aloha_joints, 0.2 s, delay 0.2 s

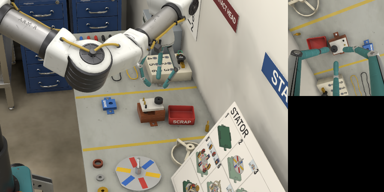R joints 62 38 -60 83 -114 98 91, 574 -176 143, 0 0 -100, -60 80 0, 43, tips 0 -28 200, 24 14 200, -24 14 200. Torso joints 448. Base. Camera 165 -1340 1018, 24 76 -60, 96 -27 4
[1.085, 0.659, -1.050, 1.442, -1.986, 1.713, 1.582, 0.25, 0.000, -0.028, 0.200, 0.024, 0.014, 0.200, -0.024, 0.014, 0.200, 0.448, 0.000, 0.000, 0.000]

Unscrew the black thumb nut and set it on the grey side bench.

[1.049, 0.617, -1.081, 1.364, -2.028, 1.629, 1.495, 0.25, 0.000, -0.028, 0.200, 0.025, 0.014, 0.200, -0.025, 0.014, 0.200, 0.448, 0.000, 0.000, 0.000]
